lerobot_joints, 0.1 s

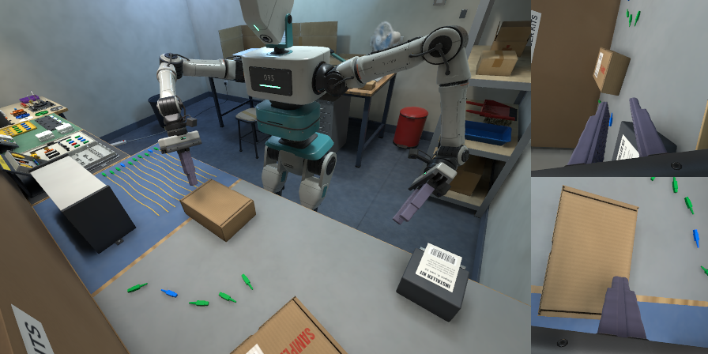R joints 107 25 -113 85 -72 53 -37, 571 -41 163, 22 34 -91, 97 -3 23, 0. L joints -6 116 -76 99 -104 -68 135, 350 579 142, 92 -21 -32, -38 -35 -86, 30. Torso joints 360. Base. Camera 900 610 660, -58 -54 -60, -62 78 -11
{"right_j1.pos": 107.3, "right_j2.pos": 25.2, "right_j3.pos": -112.9, "right_j4.pos": 84.9, "right_j5.pos": -71.5, "right_j6.pos": 52.8, "right_j7.pos": -36.7, "right_grip.pos": 0, "left_j1.pos": -6.2, "left_j2.pos": 116.3, "left_j3.pos": -75.8, "left_j4.pos": 98.7, "left_j5.pos": -104.4, "left_j6.pos": -68.2, "left_j7.pos": 135.2, "left_grip.pos": 24, "t1.pos": 359.6, "forward.pos": 0.0, "left.pos": 0.0, "turn_left.pos": 0.0}

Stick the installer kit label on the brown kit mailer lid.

{"right_j1.pos": 107.3, "right_j2.pos": 25.1, "right_j3.pos": -112.9, "right_j4.pos": 84.8, "right_j5.pos": -71.5, "right_j6.pos": 52.9, "right_j7.pos": -36.7, "right_grip.pos": 0, "left_j1.pos": -7.4, "left_j2.pos": 112.7, "left_j3.pos": -79.7, "left_j4.pos": 84.5, "left_j5.pos": -108.6, "left_j6.pos": -74.5, "left_j7.pos": 134.1, "left_grip.pos": 24, "t1.pos": 359.5, "forward.pos": 0.0, "left.pos": 0.0, "turn_left.pos": 0.0}
